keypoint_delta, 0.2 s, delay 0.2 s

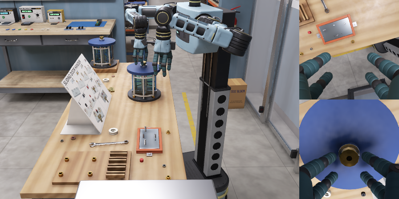R -54 545 1627, 0 100 0, -31 0 -95, 39, tips 18 -27 131, 19 27 132, -19 27 131, -19 -27 131. L 51 433 1179, -1 100 1, 30 0 95, 56, tips 19 36 131, 19 -37 131, -19 -36 131, -19 36 131. Base. Camera 755, 0 44 90, 100 1 0

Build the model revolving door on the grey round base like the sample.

R500500500495501489504501511t500506500i500494500m500495500r500505500 L500500500499500496502500505t500500500i500500500m500500500r500500500 B500500500
